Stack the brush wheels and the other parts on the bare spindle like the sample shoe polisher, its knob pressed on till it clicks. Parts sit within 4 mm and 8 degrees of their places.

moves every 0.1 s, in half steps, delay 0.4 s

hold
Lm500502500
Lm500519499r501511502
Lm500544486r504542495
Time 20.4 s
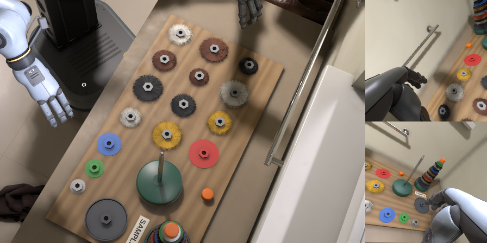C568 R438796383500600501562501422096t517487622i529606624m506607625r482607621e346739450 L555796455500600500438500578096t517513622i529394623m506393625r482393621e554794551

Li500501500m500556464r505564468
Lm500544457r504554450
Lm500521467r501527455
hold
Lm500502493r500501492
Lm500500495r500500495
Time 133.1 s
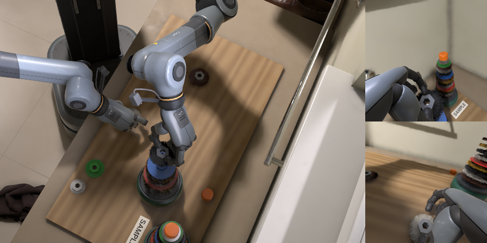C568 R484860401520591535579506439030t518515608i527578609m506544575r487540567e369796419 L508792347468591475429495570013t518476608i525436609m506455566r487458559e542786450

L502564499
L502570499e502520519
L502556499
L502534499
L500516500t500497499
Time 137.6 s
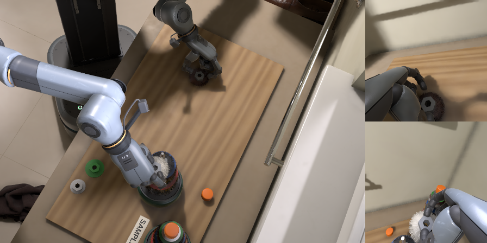C568 R503789337536591519535506407012t517525608i525564610m506545564r487542557e401761399 L537860438490591460401494512029t517485608i527423609m506456575r487459566e550798541

R504500512
R511502532
R514506542
R514510539
R509512526
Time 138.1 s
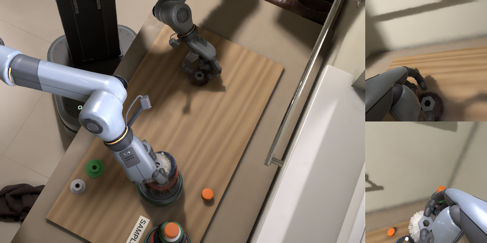C568 R504789338536591519535506407013t518525608i525564610m506545565r486542558e401760399 L537859438490591460401494512029t517485608i527423609m506456575r487459566e550798541

R506516511
R501518502
R499520498
R499520498
R500520500e496502501
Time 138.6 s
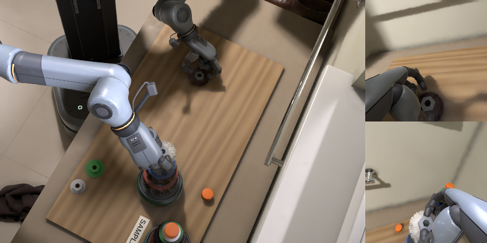C568 R507791347536591519535506407013t518525608i525564610m506545566r487542558e400763399 L537859438490591460401494512029t517485608i527423609m506456575r487459566e550798541

R500528500
R500546500t500501499r500500501
R502554499
R500548497
R500530500
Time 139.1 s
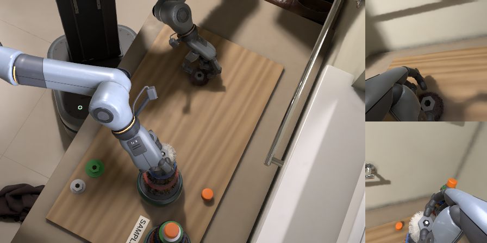C568 R507797347536591519536506407013t518525608i525564610m506545566r486542558e399765400 L537859438490591460401494512029t517485608i527423609m506456575r487459566e550798541

Rt500503499i500495498
R500502500t500502499i500496498
hold
hold
R502502499t500501499i500498499 L500514500t500495500i499505500
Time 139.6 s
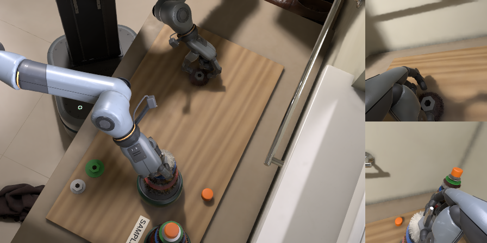C568 R507808347536591520535506407013t518524608i525563609m506545566r487543559e399770401 L537859438490591460401494512029t517485608i527423609m506456575r487459566e550798541

R502504499t500500501i500499500 L500524500t500489500i499511500
Rt500499500i500501500 L500520500t500488500i499512500
Rt500498500i500502500 Lt500491500i499512500
Rt500497500i500502500 L500504500t500494500i500505500
R498500497t500497500i500503500 Lt500502500i500501499
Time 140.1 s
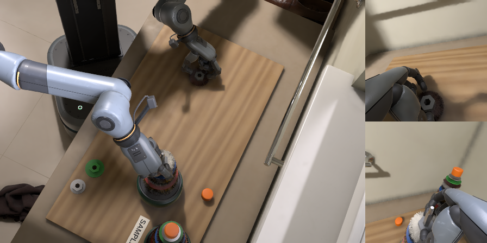C568 R507808347536591519535506407013t518525608i525564610m506545566r487543559e399770401 L537862438490591460401494512026t517483608i527425609m506456575r487459566e550799541

R483494490500496500500t500491500i501510499m500499503r500499503 Lt500505499i500503498m500500499r500500499
R462488483500494500500t500489501i501511499m500500505r500499505 Lt500502499i499506497m500500497r500500497
R440496477500488500500t500494500m500499507r500499505 Lt500498499i500507497
R422512476501480502500t500499500r500499505 L496498498m500500497r500500497
R419532486500474500500t500502499m500500504e440502507 L499484488t500494499i499508498m500500497r500500497
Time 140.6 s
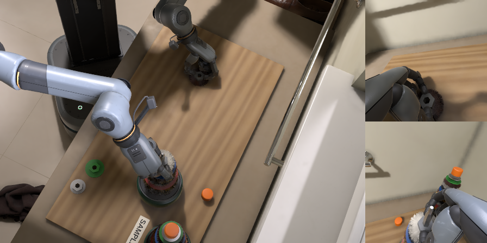C568 R506808346536591520536506407018t518521608i526567610m506545566r487542559e399770401 L537863438490591460401494512013t518474607i526434609m506456575r487459566e549800541

R426550501500470500500 L501470472t500496499m500500497
R438562517500470500500m500500502 L507464442t500499500i499506499m500500497r500500497e508522451
R448570527501470502500r500500501 L508464417i500505498m500500497r500500497e509534426
R454572529501468502500 L508470404m500500497e504538412
R454572529500468500500 L508476401m500500497r500499499e499534408
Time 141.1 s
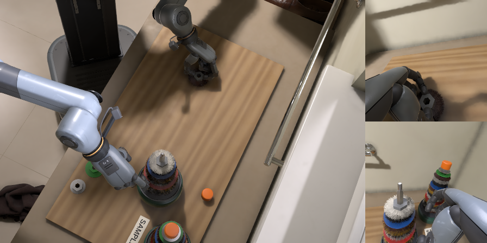C568 R488812342532591525551505414029t518514608i527577609m506544573r487541566e387770402 L537861436490591460401494512013t517475607i526436609m506456570r487459562e549800540

R453574530500470500500 L508478401e498526407
R452574533501470502500 L508478401t501498498r500499499e495518406
R453574530501470502500 L507476402500502500500i500506497r500499499e494510409
R456574528500470500500 L505472404500506500500t501497498i500507497m500499499r500499498e496502411
R460578527500472500500 L504464405498510501500t501496498m500499498e498494417
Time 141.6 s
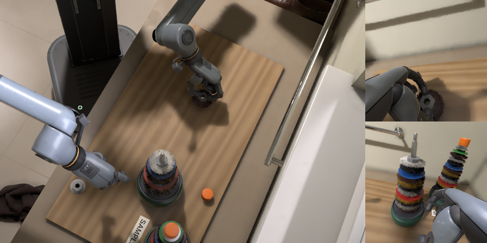C568 R474831350523591533574505433029t518515608i527577609m506544575r487541567e376776406 L539853412490591461401494512013t517475608i525436609m506456566r487459559e551808521

R465578524500476500500 L501454412498512501500t501495498i500508496e500488423
R478568517500484500500 L495438426500518500500i499509496e505480436
R489550508501492502500 L488424441500524500500e512474449
R495526504 L485414456498528501500t500496498i499508497e516470461
R498508501 L481410464498528501500t500499498i499505497e518470467
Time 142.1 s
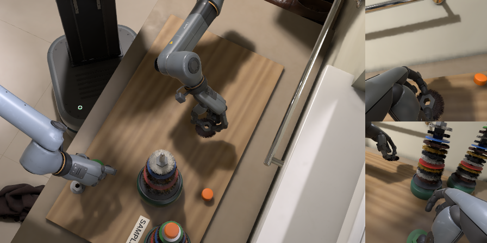C568 R461852358514591538589505455029t518515608i527577609m506544575r487541567e372784410 L540845385488591461402494518013t518475608i525436609m506455564r486457557e550810496

L482412459500528500500t500500499m500500501
L483418448500526500500i500505498r500500501
L487422440498526501500m500501502
L486424438498524501500
L478422441500524500500t501498499
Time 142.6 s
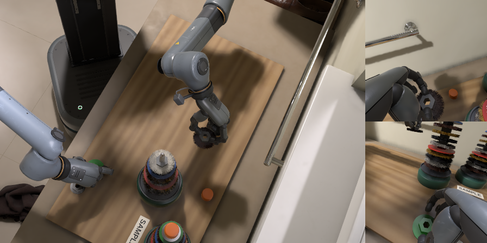C568 R459861360511591540592506460029t518515608i527577609m506544575r487541567e375788412 L536823371479591465409494540013t517475608i525436609m506455563r486457557e553803481

L466424448500524500500t501497498i500505497e491454442
L451430454497522500500t501496498i500506497m500499499e486456445
L438438461497520500500t501498498i500505497r500500499
L442450476500514500500t501499499i500505498
L454464489500508500500t500500499r500501500
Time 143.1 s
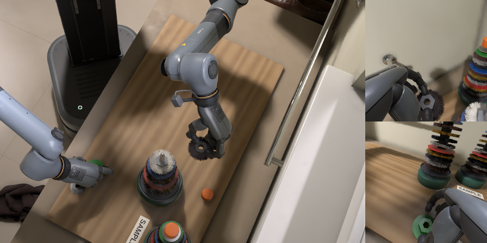C568 R459861360511591540592506460029t518515608i527577609m506544575r487541567e375788412 L531802354471591472421493561013t517476608i525437609m506456565r486457558e552793465

L475482496m500501501
Lt500499499r500500501
hold
L500500500
L496500501
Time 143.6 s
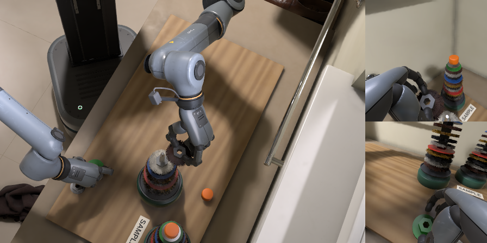C568 R459861360511591540592506460029t518515608i527577609m506544575r487541567e375788412 L517788347468591476430494571014t518476608i525437609m506455564r487458557e547784453

L478502501
L461504502
L458506501
L468510501
L481516502
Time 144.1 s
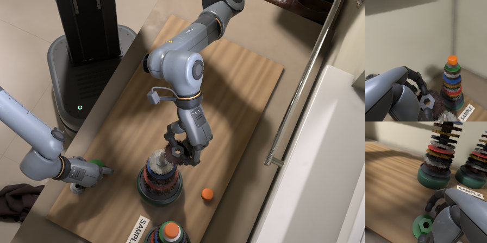C568 R459861360511591540592506460029t518515608i527577609m506544575r487541567e375788412 L516788347467591475430494571013t517476608i525437609m506456565r487458558e546784452

L496520501
L503522500
L503524500
L500528500
L500532500
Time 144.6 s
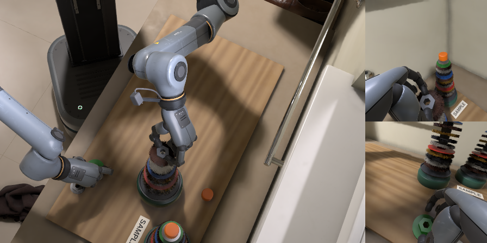C568 R459861360511591540592506460029t518515608i527577609m506544575r487541567e375788412 L508792347467591475430494571013t517476608i525437609m506456565r487458558e543786451

L502540499t500498499r500500501
L502540499
L502526499e505504506
Lt501497499r500500499
Lt501496499i500505498m500499499
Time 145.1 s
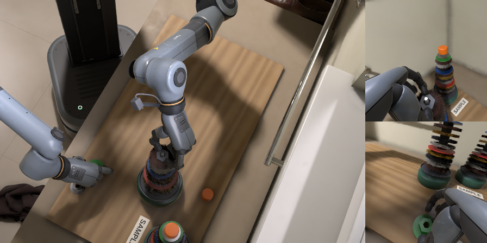C568 R459861360511591540592506460029t518515608i527577609m506544575r487541567e375788412 L508799347467591475430494571013t518476608i525437609m506456565r487458558e543789453

Lt500495498i499506497r500500498
R500504500t500503500i500497500 Lt500497498i499505497r500500499
R499514498t499508500i499492500 L502502499t500499499i500502499m500501500r500500501
R499524496500502500500t500512500i499488500 L502504499t500501500i500499500m500501501r500500501
R499520496t500511500i499488500 L503504498t500502500i500499500
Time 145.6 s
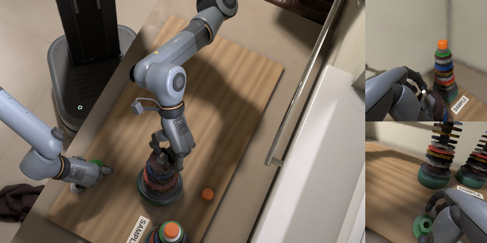C568 R459861360511591540592506460029t518515608i527577609m506544575r487541567e375788412 L508804348467591475430494571013t518475608i525437609m506455565r487458558e543790454

R499510498t500508500i499489500 Lt500503500i500498500
Rt500505500i500501500 L502502499t500503500i500498500
Rt500494499i500498498 L503500500t500506500i501493500m500500502r500501502
R498506501t500497499i500495497m500500498r500500498 L514494509t500512502i501488499m500500505r500501505
Rt500499498i499491496m500500497r500500497 L530488520500502500500m500500506r500502506
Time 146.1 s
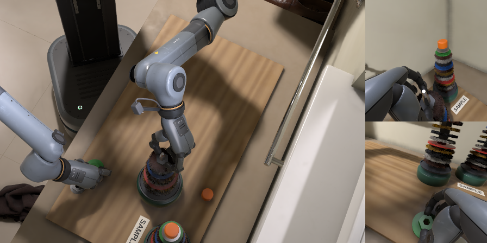C568 R458865360512591539591506459013t518526608i526566610m506544575r487541567e377790412 L508804347467591475430494571015t518477608i526435609m506456565r487458558e543791454

Rt500503499 L550496530500506500500t500504500m500500506r500501505
R498498501t500507499i499493498m500500497r500500497 L562510533500510500500t500497498i500498500m500500505r500501504
R502480499500502500500i499492498m500500497r500500497 L563534520500510500500
R506456495499504498500t500504499i499493498m500500497 L560556503500508500500r500500502
R516432485499510498500t500501499i499495498m500500497r500500497 L553570488500508500500
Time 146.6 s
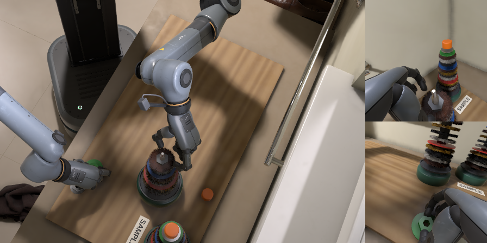C568 R458865360511591539591506459013t518523607i525563608m506544573r487541565e377790412 L513803350467591476431494572033t518489610i527424609m506456571r487459563e546791457

R528420477500516500500t501500499m500500497 L546576478500506500500
R537420470500522500500m500500497r500501497 L541580472500504500500e496506501
R544422465500524500500 L537580470500504500500
R544424462500524500500t500501499i500496498r500501499e519464478 L537580470500504500500
R544424462500526500500 L534582472497504500500
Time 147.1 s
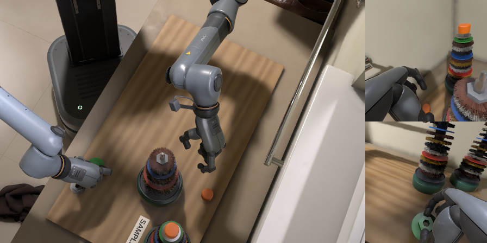C568 R461854357514591538589505454012t517525608i525564610m506544569r487541561e374787411 L529816352465591479437494578029t518485608i527423609m506456575r487460567e552794467

R544424462502526499500 L531584474497504500500
R546424465502526499500 L526584478
R547424462500526500500 L516570485
R543426460497526500500 L507552492500500500500
R543426460497526500500 L500528497
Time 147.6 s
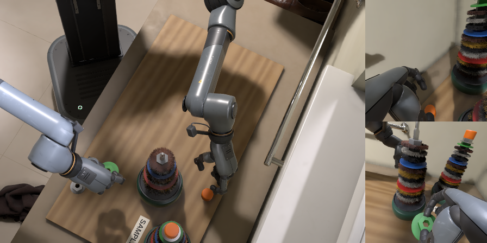C568 R473832347522591534576506435013t517524608i525563609m506544566r487542558e377777406 L539839345464591480441494580029t518485608i527423609m506456575r487460567e549796465

R542424463500526500500
R548424474500526500500e545460486
R555426486499526498500e543458488
R559430506499524498500m500501500e541468492
R559436526500522500500e535476496
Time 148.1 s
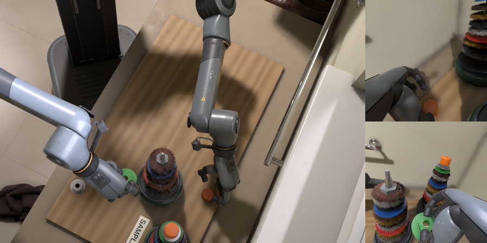C568 R486812336530591528557506418013t517524608i525563609m506544566r487542558e387769401 L542853342464591481442494581029t518485608i527423609m506456575r487460567e543798461

R546450535498516501500e519478498
R528466534498508501500t501503499i500495498m500500499r500500499e507488500
R513482520i500494498m500500498r500501499e501498502
Ri500495498r500501498e500496500
Rt500501499i499496498r500500499
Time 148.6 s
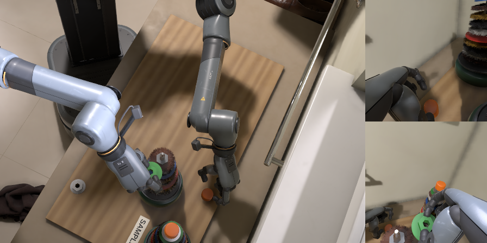C568 R501793336535591521538506408013t517524608i525563609m506545566r487542558e399760399 L542853342464591481442494581029t518485608i527423609m506456575r487460567e543798461

Rm500500501r500500501
hold
Lt499502504i500497506
Lt499509511i501488513
Lt499519515i501478515
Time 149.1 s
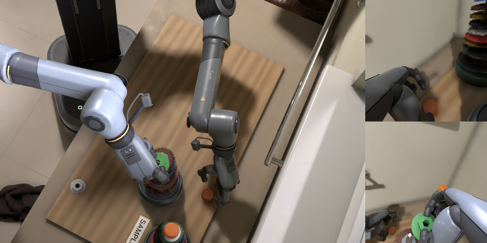C568 R504790339535591520536506407013t518525608i525564609m506545564r486542557e400758399 L542853342464591481442494581029t518485608i527423609m506456575r487460567e543798461

Lt500525510i502477508
Li501486502
Li501494500
Lt500504499
hold
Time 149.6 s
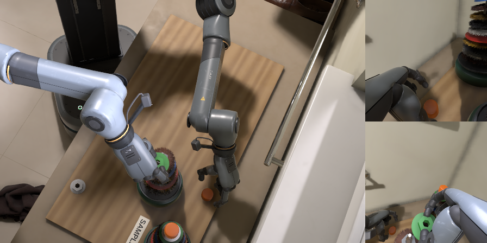C568 R504790339535591519536506407013t517524608i525563609m506545565r487543558e400758399 L542853342464591481442494581051t516497621i528405624m506456575r487460567e544798461

hold
hold
hold
R506502518 Lt500488502i499505501
R514504535 Lt500482502i499510501
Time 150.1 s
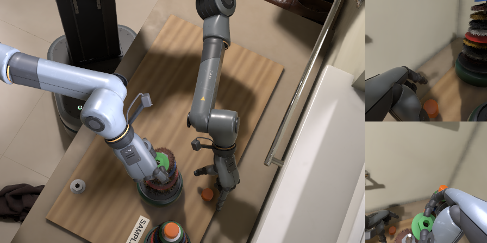C568 R504790339535591519536506407013t517524608i525563609m506545565r487543558e400758399 L542853342464591481442494581070t517513622i529396624m506456575r487460567e544798461

R515506536 Lt500482501i499510500
R512510526 Lt500487500i499508499
R505514514 Lt500488500i499507499
R501518504 Li499511500
R500518500 Li499512500
R500520500 Lt500497500i500501500
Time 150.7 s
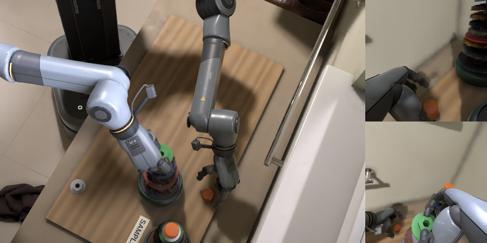C568 R506791346535591519536506407013t517524608i525563609m506545565r487543558e399759399 L542853342464591481442494581047t517495623i528408626m506456575r487460567e544798461

R500520500 Lt500492500i500502500m500500499r500500499
R501520502 Lt500499500i500503500m500500501r500501500
R500522500 Li499507499m500500499r500500499
R500526500499500498500t501501499 Li500501500m500500501r500500501
R500518500 Lt500502500i500501500
